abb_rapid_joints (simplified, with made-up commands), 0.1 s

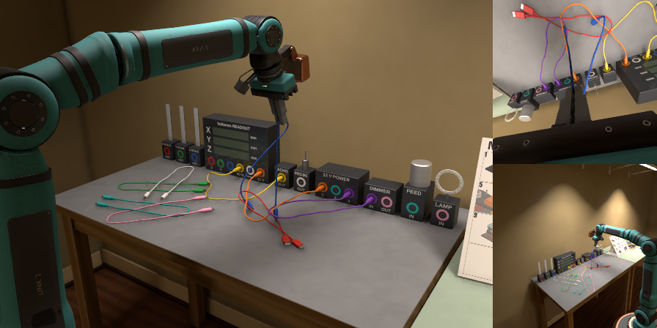R joints -10 -2 89 2 73 -4, 702 117 275, 33 8 -94, -24 97 0, 3. Camera 23 -783 561, 50 80 -34, 84 -54 -3
MoveAbsJ [-9.9,-1.7,88.9,1.6,72.9,-4.2], v10, fine, tool0;
g_MoveTo 2.9;

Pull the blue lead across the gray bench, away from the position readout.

MoveAbsJ [-11.5,-2.2,89.3,-5.3,73.1,15.3], v300, fine, tool0;
g_MoveTo 0.4;
